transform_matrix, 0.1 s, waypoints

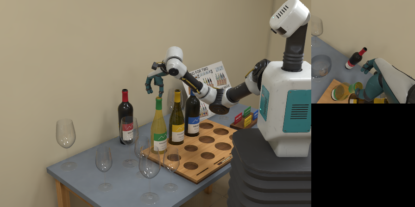R 449 -459 331, 0 0 -100, 69 -73 0, 52, tips 15 13 124, 23 80 125, 6 80 125, -10 40 66, -22 39 60. Base. Camera 470 1226 989, -1 -92 -39, -100 1 0
matrix: 0.728 0.686 0.004 0.449 0.686 -0.728 0.004 -0.459 0.005 0.000 -1.000 0.331; gripper: 0.052; thumb: 0.015 0.013 0.124; index: 0.023 0.080 0.125; middle: 0.006 0.080 0.125; ring: -0.010 0.040 0.066; little: -0.022 0.039 0.060
base: 0.000 0.000 0.000

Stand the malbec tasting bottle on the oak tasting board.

matrix: 0.830 0.558 0.003 0.535 0.558 -0.830 0.003 -0.492 0.005 -0.001 -1.000 0.350; gripper: 0.051; thumb: 0.015 0.014 0.125; index: 0.023 0.079 0.125; middle: 0.006 0.079 0.125; ring: -0.010 0.040 0.065; little: -0.021 0.039 0.060
base: 0.000 0.000 0.001
